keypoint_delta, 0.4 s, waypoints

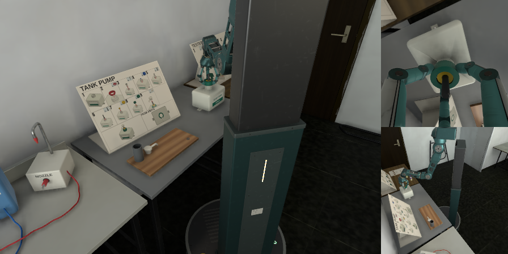R 84 545 1315, 0 100 1, 1 1 -100, 47, tips 0 -31 152, 28 16 152, -27 16 152. Base. Camera 692, -2 54 84, 100 3 0

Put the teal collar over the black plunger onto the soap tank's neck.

R502506500525501477471501520t500517494i479488491m520490492 B500500500
